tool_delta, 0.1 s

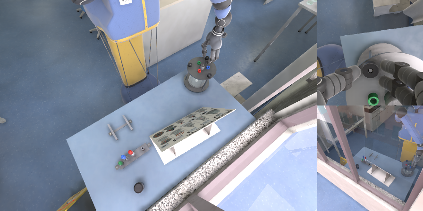R 322 730 698, 0 100 0, 40 1 -92, 32, tips 0 -28 177, 15 26 178, -15 26 178. Base. Camera 922, 0 90 43, 100 0 0

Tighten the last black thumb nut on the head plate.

R500501499500500462501t500500500i500500500m500499500 B500500500
